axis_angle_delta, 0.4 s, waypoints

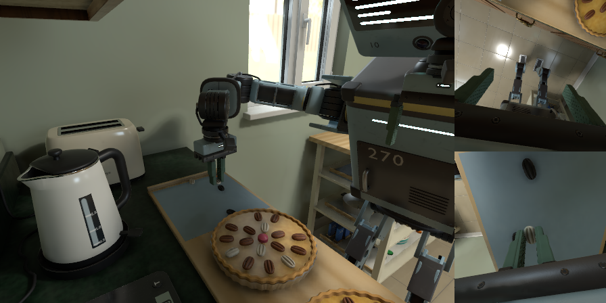R 498 -334 74, -1 -1 -100, 100 0 -1, 17. L 339 82 251, 0 0 -100, 0 -100 0, 110. Base. Camera 874 185 413, -58 -73 -37, -78 63 -1

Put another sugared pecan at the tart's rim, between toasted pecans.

right position: 2.8 10.5 0.1; rotation: -0.01 -0.03 -1.00 4.7; gripper: 0.0
left position: 0.0 0.0 0.0
base: 0.0 0.0 0.0
